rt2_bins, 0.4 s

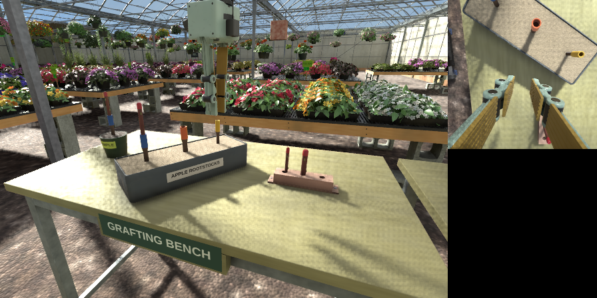R 932 -89 1053, -1 1 -100, 99 -13 -1, 34. Camera 335 -364 1173, 86 37 -36, 39 -92 -2

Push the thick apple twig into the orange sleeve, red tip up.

0 154 62 106 129 127 94 206
